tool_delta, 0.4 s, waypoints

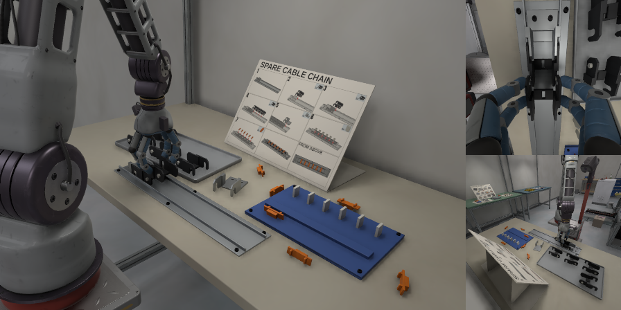R -187 435 884, 0 100 0, 71 0 70, 50, tips 18 -33 146, 18 33 146, -18 33 146, -18 -33 146. Base. Camera 1341, 1 42 91, 100 -3 0

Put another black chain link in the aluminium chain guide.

R500500511500500500485t500518495i500474492m500475493r500525493 B500500500
